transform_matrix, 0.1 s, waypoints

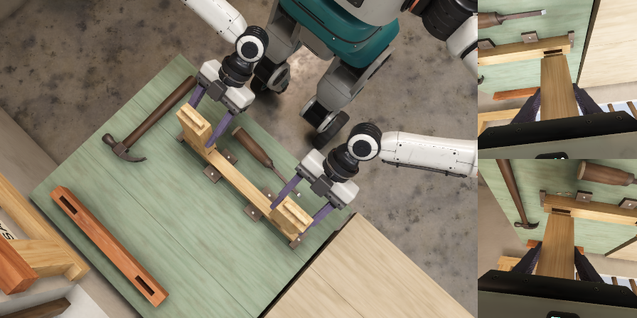R 514 -10 206, 70 0 -71, 0 100 0, 75. L 512 289 206, 71 0 -71, -1 100 -1, 75. Base. Camera 642 248 1144, -15 -14 -98, -70 72 0
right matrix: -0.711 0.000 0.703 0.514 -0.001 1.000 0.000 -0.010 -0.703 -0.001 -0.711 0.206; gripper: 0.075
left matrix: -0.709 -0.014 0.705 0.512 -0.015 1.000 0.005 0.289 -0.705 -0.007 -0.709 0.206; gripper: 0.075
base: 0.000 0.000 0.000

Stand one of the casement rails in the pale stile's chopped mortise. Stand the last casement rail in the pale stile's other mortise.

right matrix: -0.713 0.001 0.701 0.513 0.003 1.000 0.002 -0.011 -0.701 0.003 -0.713 0.198; gripper: 0.065
left matrix: -0.708 -0.007 0.707 0.511 -0.008 1.000 0.002 0.289 -0.707 -0.004 -0.708 0.199; gripper: 0.065
